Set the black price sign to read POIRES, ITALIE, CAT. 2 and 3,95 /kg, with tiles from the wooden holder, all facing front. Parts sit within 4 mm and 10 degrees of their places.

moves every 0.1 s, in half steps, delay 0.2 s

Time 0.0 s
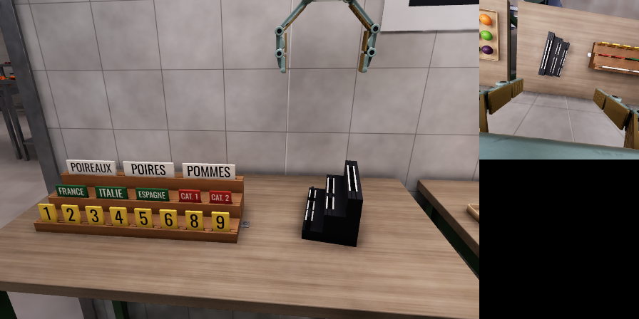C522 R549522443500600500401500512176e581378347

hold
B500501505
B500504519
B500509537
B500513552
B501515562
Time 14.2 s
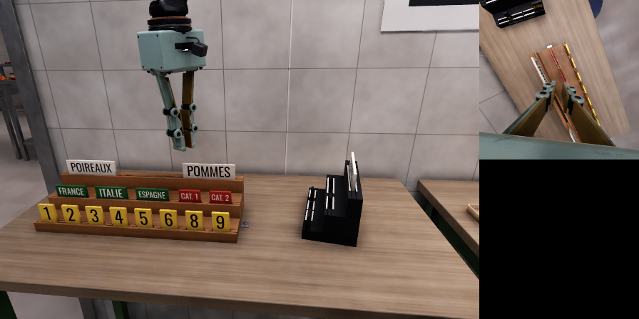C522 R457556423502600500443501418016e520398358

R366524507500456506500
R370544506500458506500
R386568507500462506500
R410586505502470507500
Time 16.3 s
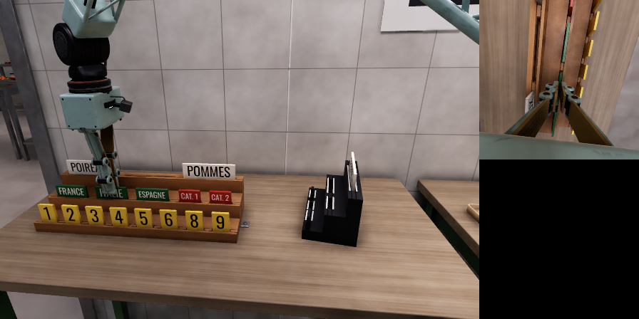C522 R414587425500600500488500401005e487428368

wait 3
R500496500
R500488500
R500464500
R501434499
R508406500500502500500
R521390501499508499500
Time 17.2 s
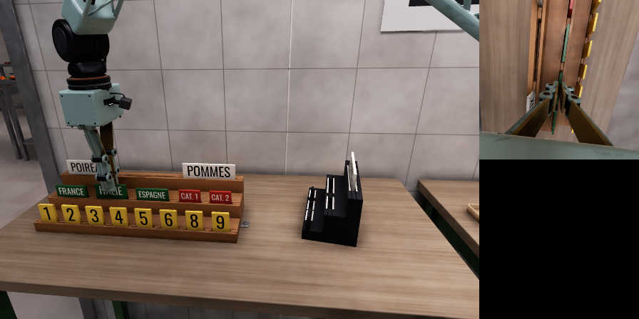C522 R414581425500600500488500401005e490425366

R545400502499516499500
R574426504499524499500
R598458505499532499500
R616482506497540497500
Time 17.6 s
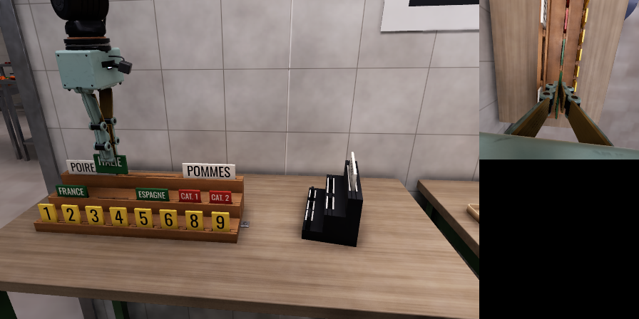C522 R420560425499600501480501402005e501411361

R625496505497544497500
R627500505497544497500
R629500507498544496500
R629500507498544496500
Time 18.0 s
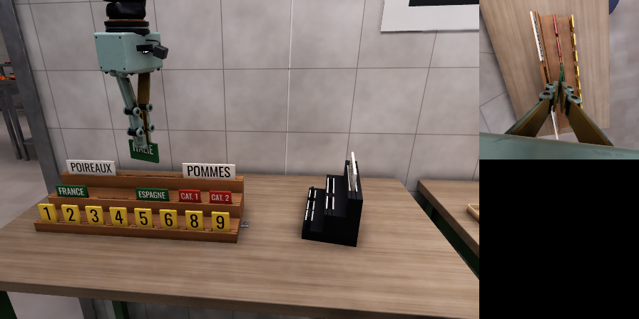C522 R445557426498600501452500412005e517400360

R630500505498544496500
R630500505498544496500
R629500507498544496500
R627500505497544494500
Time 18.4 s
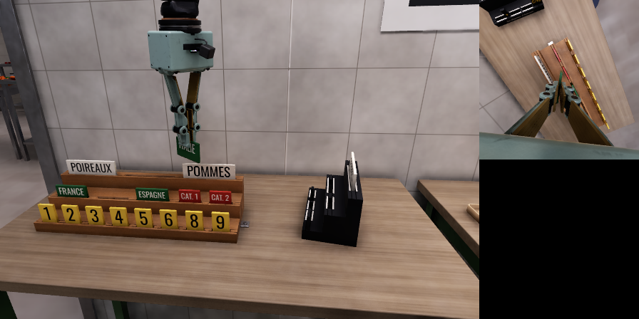C522 R472557428498600501427499432005e533392359

R627500505498544493500
R630502505498544493500
R629502507500544494500
R629502507498544496500
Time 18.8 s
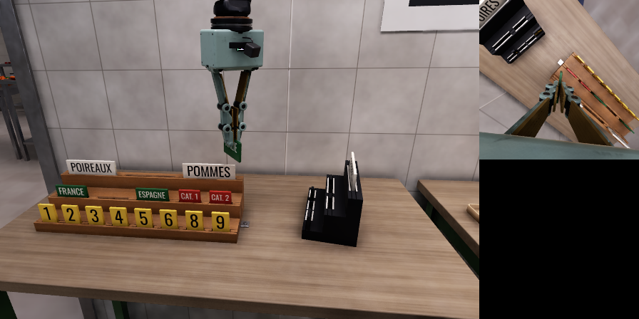C522 R499556429498600500409498459005e547387359

R629500507498544496500
R630500505500546494500
R627502505500544494500
R622506506500542494500
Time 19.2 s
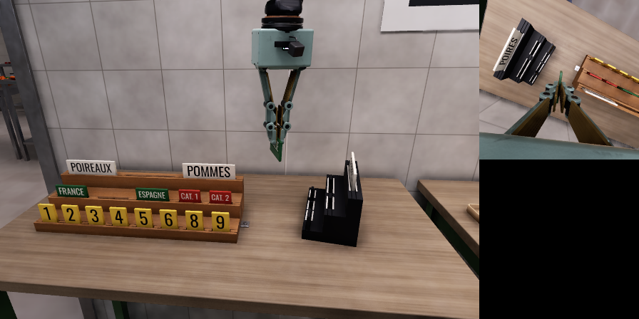C522 R527557430498600500400497491005e562383358

R606518507500536494500
R585534504500530494500
R558546503500520494500
R531552502500510494500
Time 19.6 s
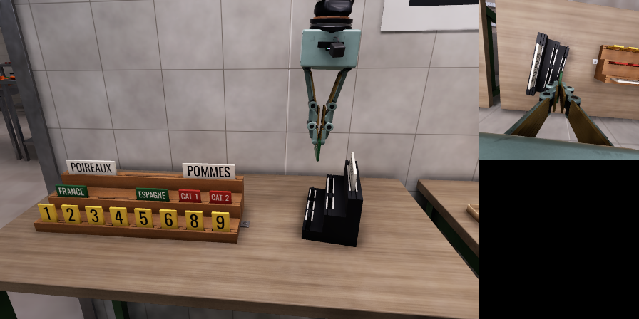C522 R551559431497600500402497520005e572383360

R513548504
R504538501
R500526500501500499500
R499512499
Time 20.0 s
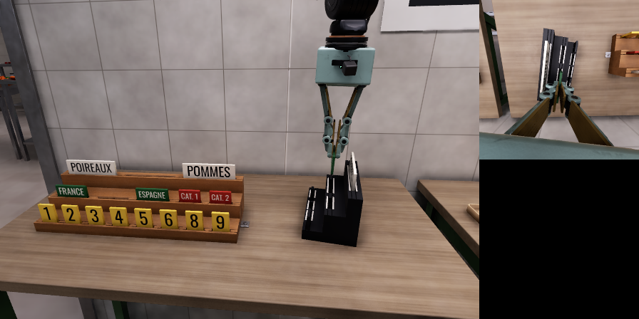C522 R557569432500600500404500527005e571387368

R500504500
hold
hold
hold
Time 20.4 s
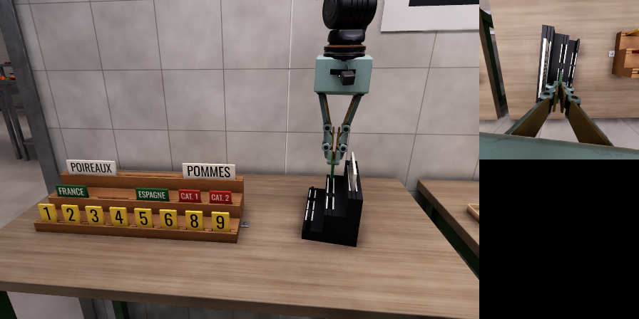C522 R557571432500600500404500527005e571387369

R500508500
R500516500
R500528500
R500534500
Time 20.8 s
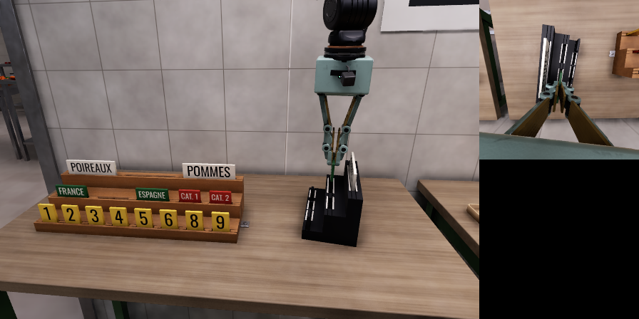C522 R557573432500600500404500527005e571388371

R501538501
R500536500
R500528500
R500520500
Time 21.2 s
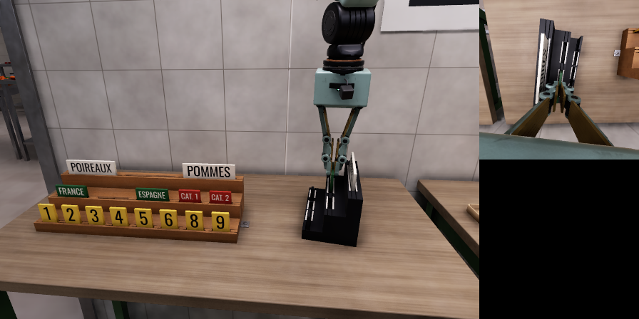C522 R557581432500600500404500527005e569392377

R500514500
R500508500
hold
hold
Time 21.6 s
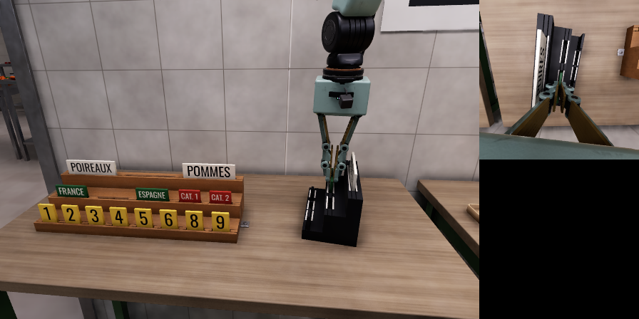C522 R557584432500600501404500527005e569394379

hold
hold
hold
R501506501497500500510
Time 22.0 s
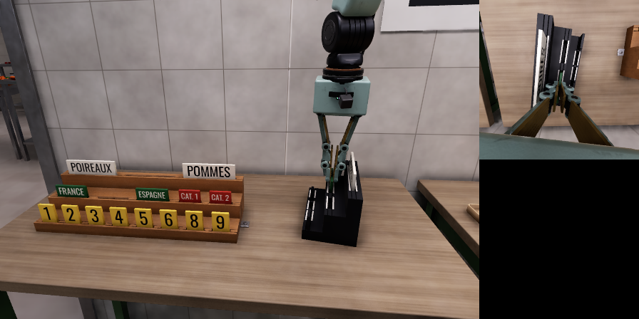C522 R557584432500600501404500527005e569394379

hold
hold
R500504500500500500500
hold
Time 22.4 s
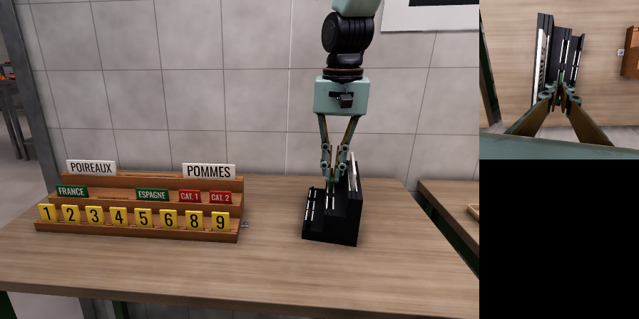C522 R557584432500600500404500527016e569394380

hold
R500498500
R500490500
R500472500
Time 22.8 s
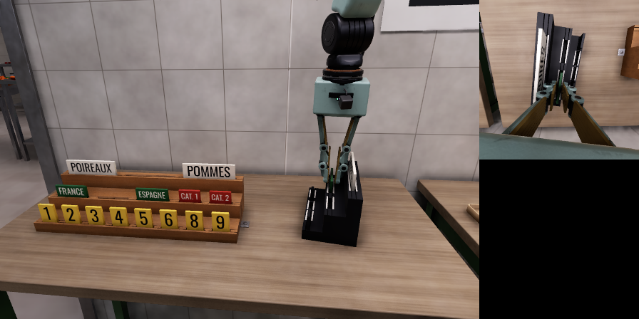C522 R557584432500600500404500527016e569394380

R500450500
R499438499
R493442499500496500500
R479460496500486500500
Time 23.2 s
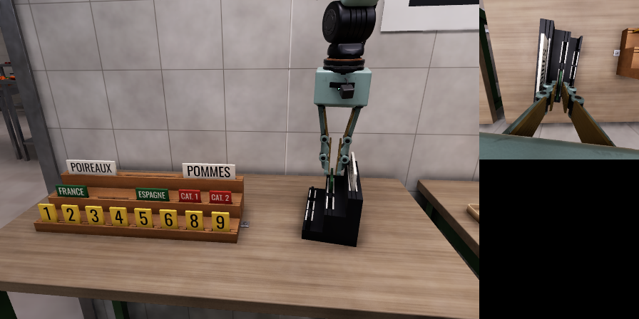C522 R557575432500600500404500527016e571389372

R455480493499470499500
R426494485499450499500
R398500480500430500500
R381500475499418501500
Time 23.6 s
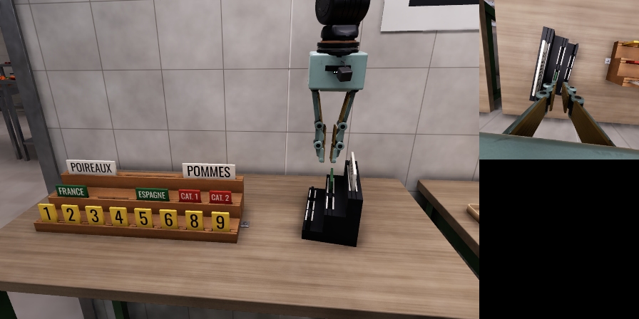C522 R548569430501600500400501506016e566386366

R369502472499412501500
R364502472497408503500
R362500471499406504500
R365504474499408504500
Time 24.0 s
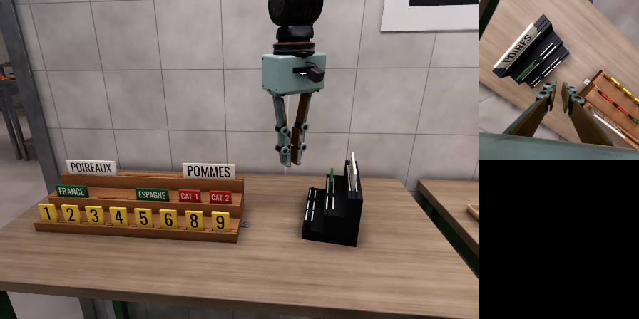C522 R521569424502600501416502445016e551388363

R371510473499412504500
R383524477497420506500
R408542481497436506500
R435552487497456506500
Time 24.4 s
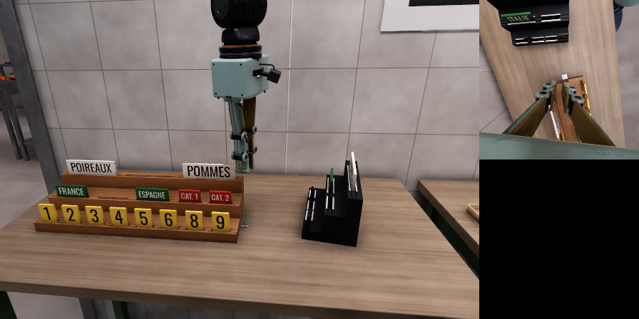C522 R494571419502600501466502406016e535392361

R463556492499476504500
R486552498500490506500
R497542500
R501528501
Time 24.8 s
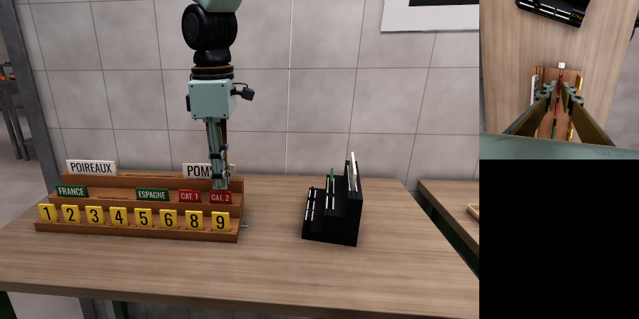C522 R485582417502600500488500401016e525399366

R500516500
hold
R500502500
hold
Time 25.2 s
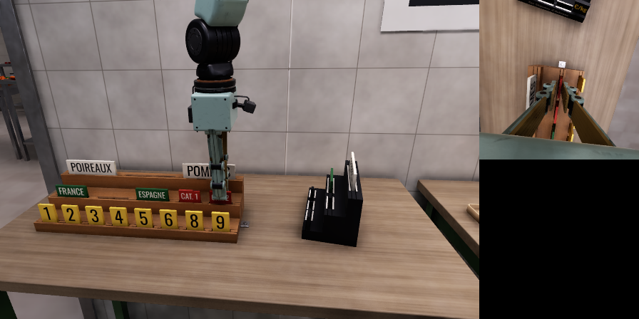C522 R485587417500600500488500401016e524401369

hold
R500500497500500500484
hold
hold
hold
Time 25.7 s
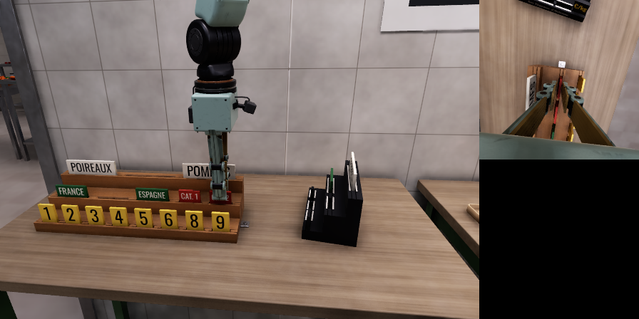C522 R485586416500600500488500401006e524401368

hold
hold
R500492500
R500482500
R501460499
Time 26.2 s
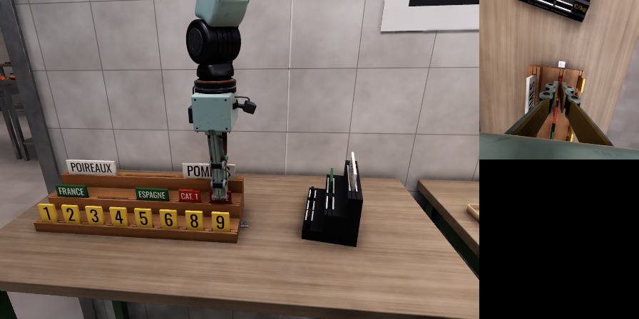C522 R485586416500600500488500401005e525401368

R503442500499502499500
R514438497499510499500
R527450498499520499500
R551472493500538500500
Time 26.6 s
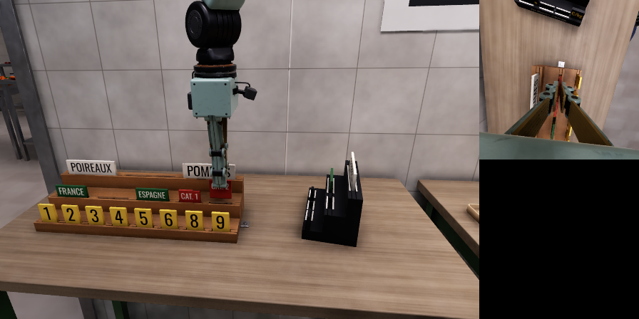C522 R486575416500600500485500401005e530395362

R575488491500554500500
R595500491500570500500
R604500489499580499500
R611500487497582497500
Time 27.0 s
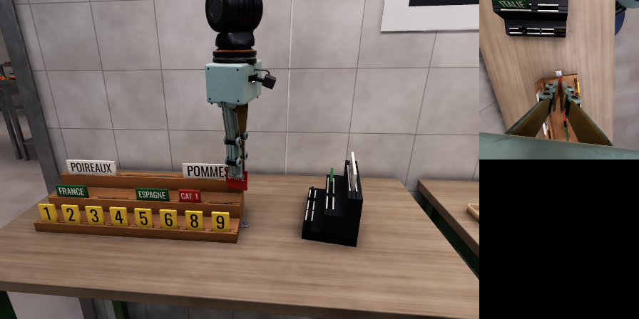C522 R501572415499600501449500414005e540389360

R613498486498582496500
R613500486498584496500
R611500487498584496500
R610500489498582496500
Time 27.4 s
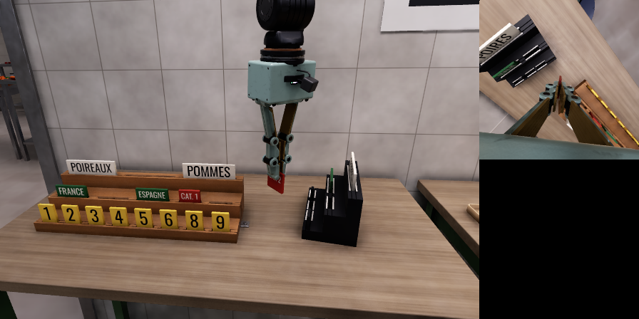C522 R524572412498600500409498460005e554385359

R603500488497576494500
R583500491498562493500
R562502493500546494500
R535502495500528494500
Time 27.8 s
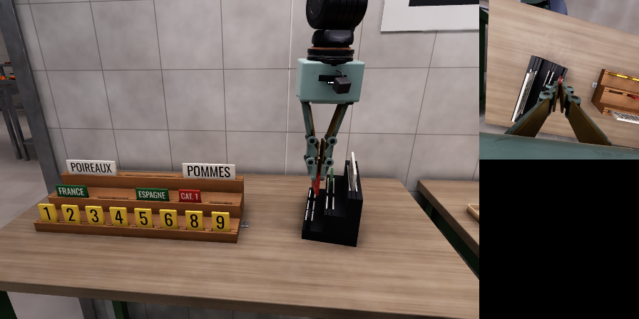C522 R546571410498600500401498514005e565382358

R518500498498514496500
hold
hold
hold
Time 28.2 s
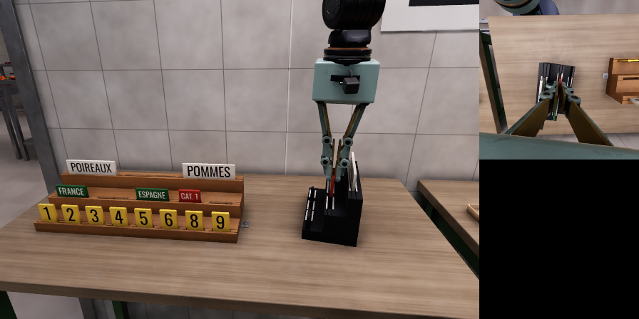C522 R551572409500600500404500528005e567382358

hold
hold
R500506500
R500516500
R500528500
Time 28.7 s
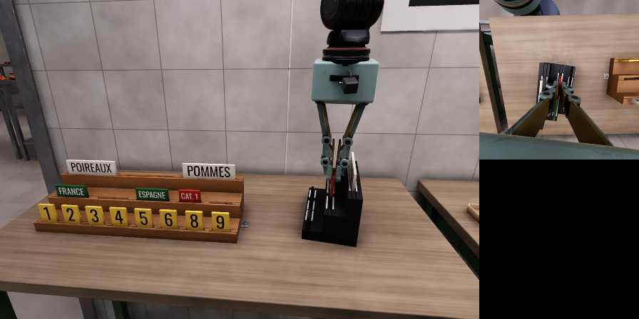C522 R551572409500600500404500527005e567382358

R500534500
R500536500
R499534499
R500528500
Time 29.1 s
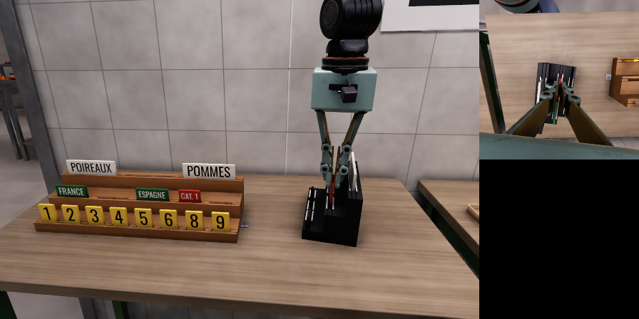C522 R551578409500600499404500527005e565386365

R500520500
R500514500
R500508500
hold
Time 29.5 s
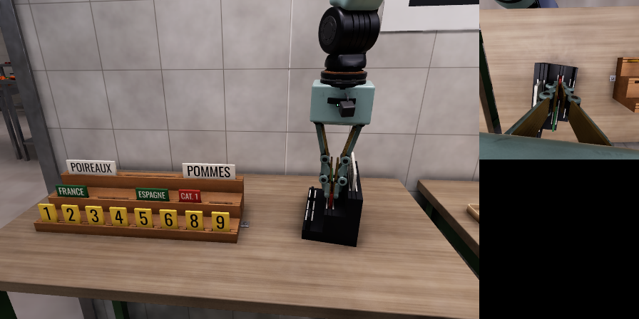C522 R551583409500600500404500527005e563388369

hold
R500504500500500500510
hold
hold
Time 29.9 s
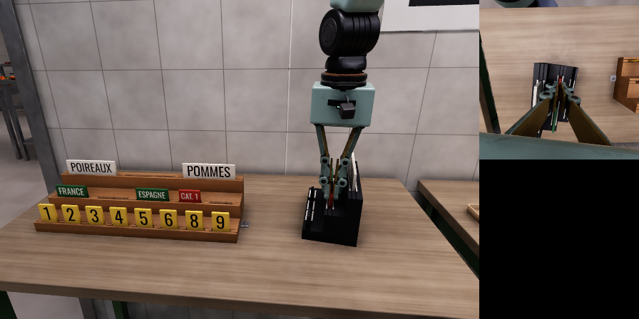C522 R551584409500600500404500527005e564388369

hold
R500494500
R500488500
R500474500
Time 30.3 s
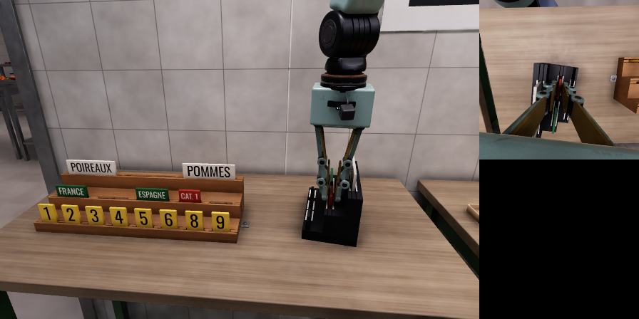C522 R551584409500600499404500527016e564389370

R500456500
R497452500500498500500
R493460499
R477478501500492500500
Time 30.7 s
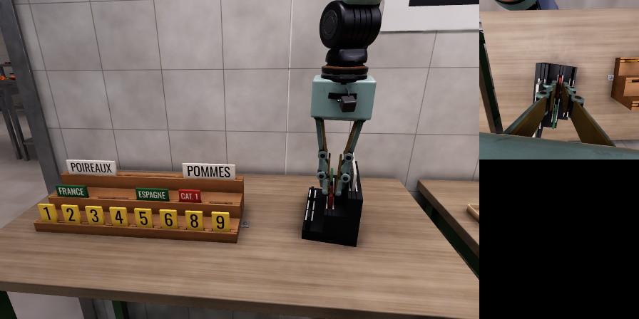C522 R551577409500600500404500527016e566384362

R455490501500484500500
R425500500500474500500
R397502501499466499500
R380500499500458500500
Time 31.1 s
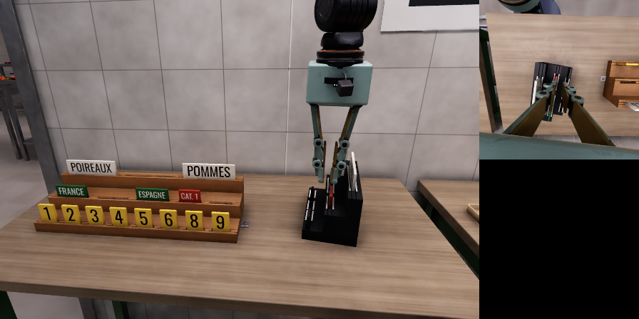C522 R544573409500600500402500519016e561383358

R370500500500454503500
R367500500499454504500
R366502502499454504500
R366502502499454504500
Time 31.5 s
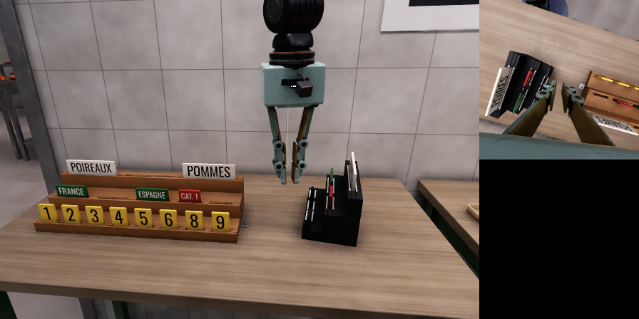C522 R518573409502600501401502488016e546387358

R367502500497452506500
R364500500499452507500
R364500500499454507500
R366500499500454506500
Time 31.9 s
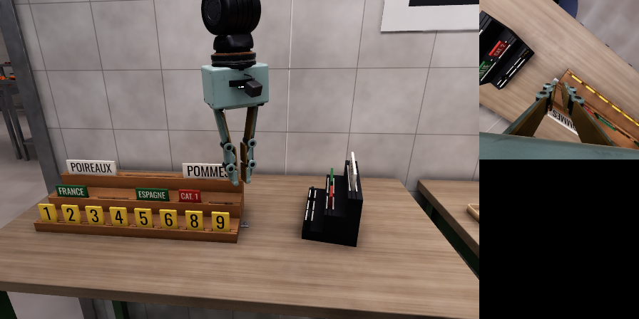C522 R490573409503600500411502455016e530392357

R366502502500454506500
R366502499500454506500
R364502500499452504500
R364502500499452504500
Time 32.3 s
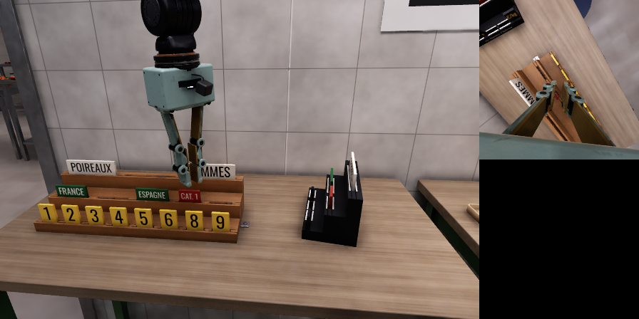C522 R461573409502600500431502428016e515400356

R364502503499454507500
R368506502499456507500
R373516503500456506500
R388534501500460506500
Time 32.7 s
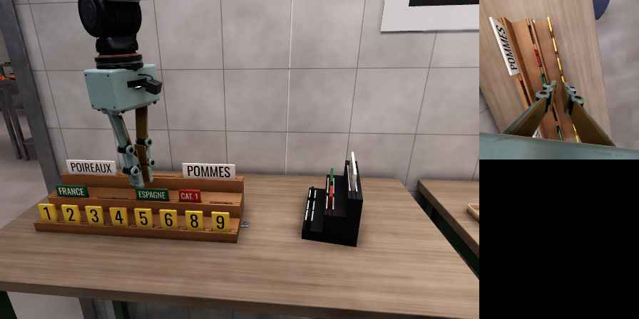C522 R433573409502600499460500409016e499410357

R412552502500470506500
R441562501502480507500
R466562504502488507500
R489554503
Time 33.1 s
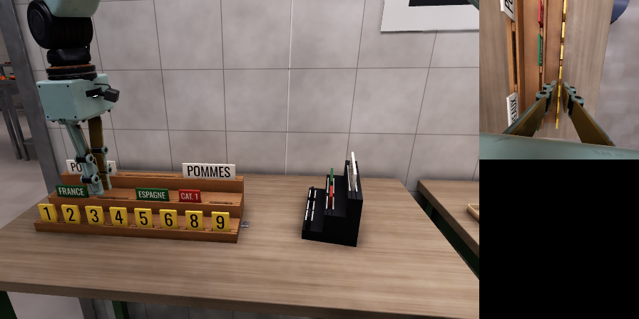C522 R412581409503600499485499401016e485424359

R497544503
R500530500
R500516500
R501504501501500501500
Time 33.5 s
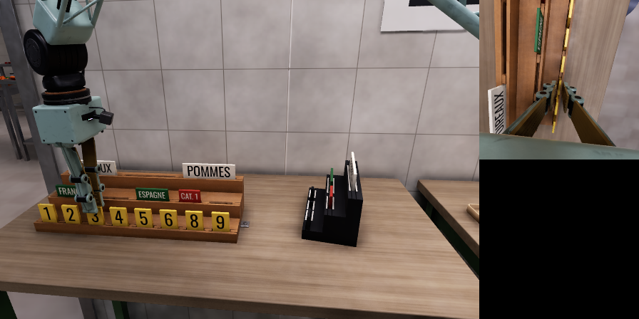C522 R409591409501600499488500401016e482429361

hold
hold
hold
R500500500500500500484
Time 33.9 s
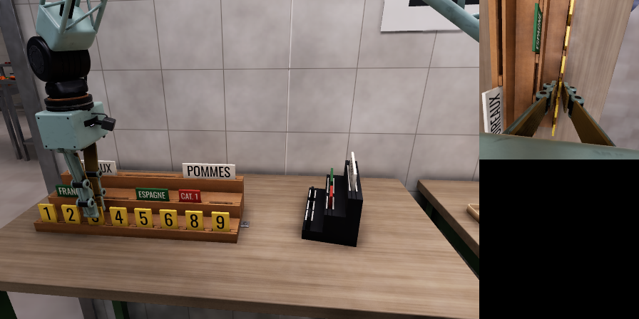C522 R409592409500600500488500401016e482429361

hold
hold
hold
hold
hold
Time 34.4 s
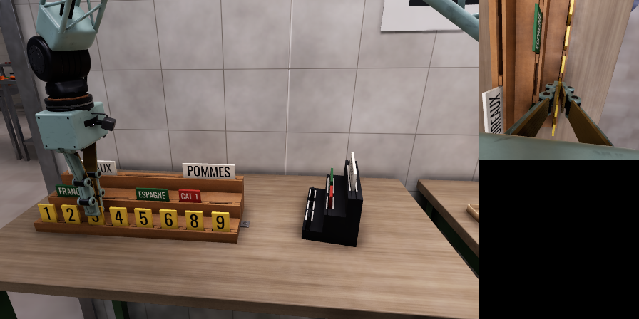C522 R409592409500600500488500401005e482429361

R500496500
R500488500
R500464500
R500430500
R509396503500502500500
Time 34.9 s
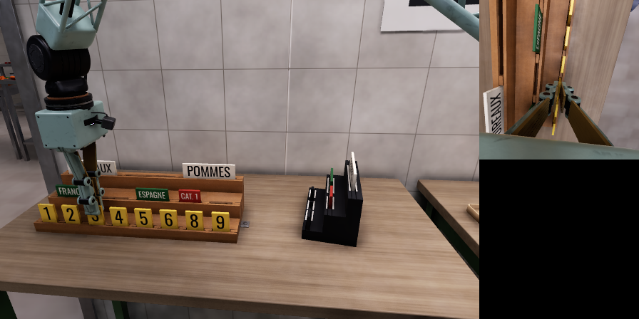C522 R409591409500600500488500401005e483427360

R521372504500508500500
R544374509499516499500
R570392517497524497500
R595428525497532497500
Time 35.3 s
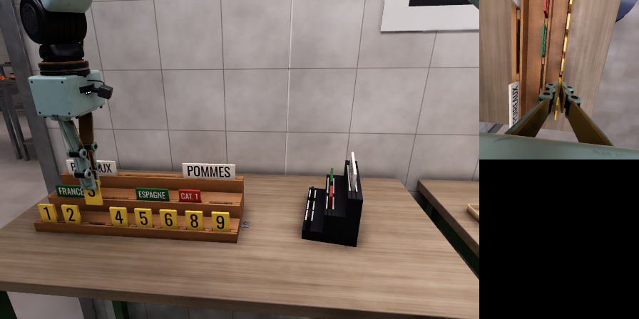C522 R412568410499600501484501401005e494413355

R612464527497540497500
R622488528497544497500
R627498529498544496500
R629500529498544496500
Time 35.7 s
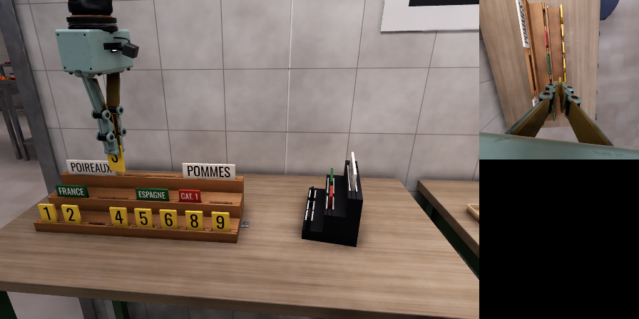C522 R432554415498600500460500408005e511401354

R628502531500546494500
R628502531500546494500
R627502529500544494500
R627500529498544496500
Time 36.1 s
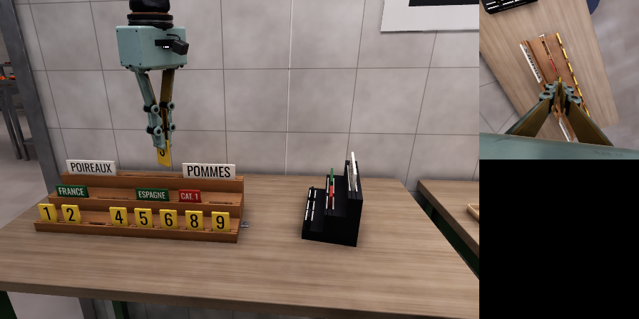C522 R459554421498600500432499426005e526394356

R628502528498544496500
R627502529500546494500
R627502529500546494500
R627502529500544494500
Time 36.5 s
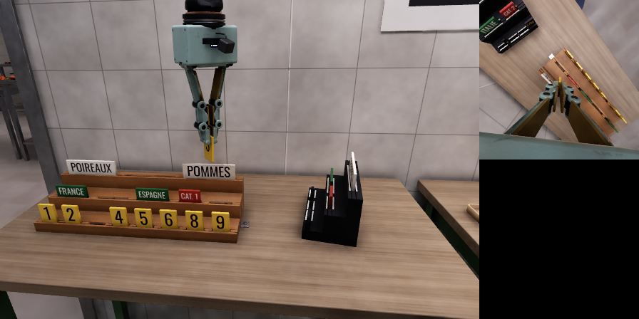C522 R485554427498600500412498452005e540389358

R628502531501544496500
R627504529501544496500
R627504529500546494500
R625514528500544494500
